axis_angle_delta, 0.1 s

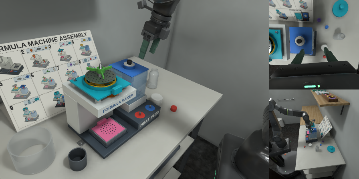R 529 -102 259, 22 -1 -98, -11 -99 -1, 70. Base. Camera 286 524 516, 34 -77 -54, -88 -46 9

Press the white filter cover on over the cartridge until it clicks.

position: -2.9 -3.5 -2.4; rotation: -0.07 -0.28 0.96 6.3
base: 0.0 0.0 0.0
